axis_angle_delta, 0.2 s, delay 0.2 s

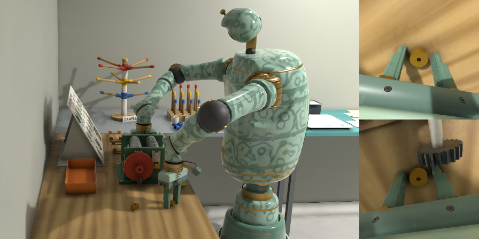R 463 -233 13, 0 0 -100, -100 -10 0, 43. L 368 250 13, 1 0 -100, 63 77 1, 43. Base. Camera 503 1817 708, -9 -97 -25, -100 8 5

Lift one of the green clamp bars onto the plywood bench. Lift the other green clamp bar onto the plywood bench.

right position: 0.0 0.2 4.5; rotation: 0.33 -0.20 0.92 1.1
left position: 0.2 -0.8 3.7; rotation: 0.02 0.06 1.00 1.5; gripper: 3.2
base: 0.0 0.0 0.0
